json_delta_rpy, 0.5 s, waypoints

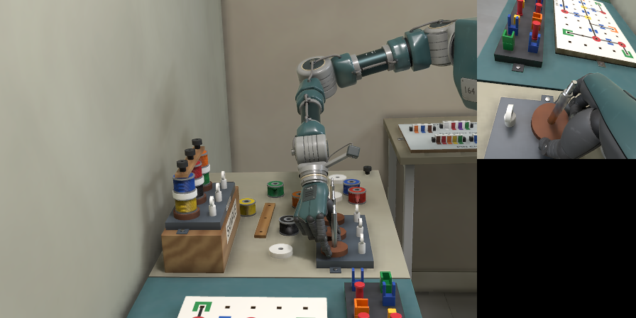R 559 58 36, -21 28 -94, 78 62 0, 32, tips 15 14 124, 15 77 125, 6 45 63, -10 42 56, -22 42 51. Base. Camera 1220 1091 620, -38 -87 -30, -91 42 -6

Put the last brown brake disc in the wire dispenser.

{"arm": {"position": {"x": 0.9, "y": -0.1, "z": -3.1}, "rotation": {"roll": 0.0, "pitch": -0.2, "yaw": -0.1}, "grip": 0.38, "thumb": {"thumb_x": 0.4, "thumb_y": -3.7, "thumb_z": 0.1}, "index": {"index_x": 0.0, "index_y": 3.0, "index_z": 0.1}, "middle": {"middle_x": 0.0, "middle_y": -0.8, "middle_z": 0.5}, "ring": {"ring_x": -0.2, "ring_y": 0.2, "ring_z": -0.2}, "little": {"little_x": 0.4, "little_y": 0.0, "little_z": -0.1}}, "base": {"forward": 0.0, "left": -0.2, "turn_left": 0.0}}
